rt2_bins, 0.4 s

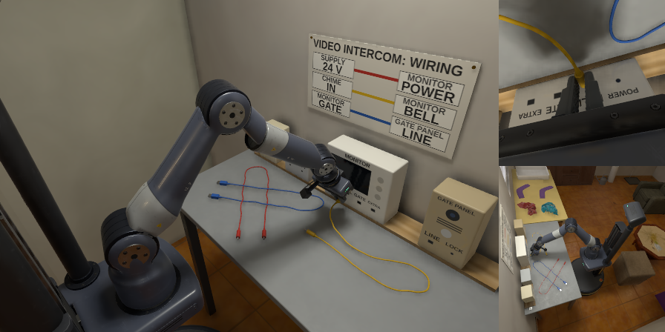R 668 -127 60, 48 -1 -88, 1 100 -1, 11. Base. Camera -36 -611 768, 49 66 -56, 77 -64 -8

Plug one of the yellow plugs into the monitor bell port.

0 132 128 128 128 129 126 255 128 128 128
